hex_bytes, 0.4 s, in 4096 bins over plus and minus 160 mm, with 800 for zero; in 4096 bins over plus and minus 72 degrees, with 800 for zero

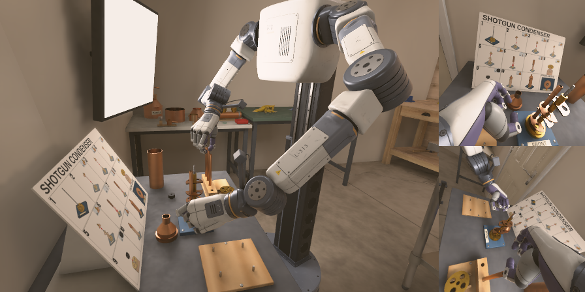R -35 284 783, -2 100 -7, -44 -7 -90, 10, tips 17 29 106, 18 65 108, 6 43 74, -10 41 66, -21 39 59. L -55 368 553, -30 64 70, 92 0 39, 11, tips 18 -28 107, 18 -66 108, 6 -43 74, -10 -40 66, -21 -39 59. Base. Camera 464, 1 31 95, 100 -3 0

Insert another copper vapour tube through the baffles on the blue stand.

7A669C8638067EA8EEE69800800800800800800800800800800800800800800800800800800800800800E0B800800800800800800800800800800800800800800800800800800
